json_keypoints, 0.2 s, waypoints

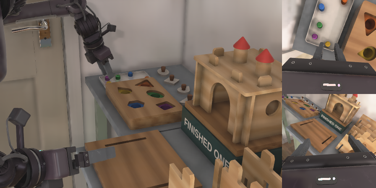R 391 -86 188, 44 85 -30, 86 -29 43, 110. L 215 610 56, 25 29 -93, 75 -66 0, 30. Base. Camera 631 -692 629, -20 88 -43, 97 22 1
{"right": {"points": [338.2, -187.7, 223.4, 335.5, -66.9, 159.9, 446.7, -105.3, 215.3]}, "left": {"points": [185.8, 575.6, 167.2, 234.3, 593.6, 56.0, 196.5, 626.6, 56.1]}, "base": [0.0, 0.0, 0.000]}

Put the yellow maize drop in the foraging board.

{"right": {"points": [337.8, -188.0, 224.0, 335.2, -67.2, 160.6, 446.3, -105.6, 216.1]}, "left": {"points": [183.4, 578.9, 163.2, 231.5, 597.1, 51.9, 193.6, 629.9, 52.2]}, "base": [0.0, -0.2, -0.001]}
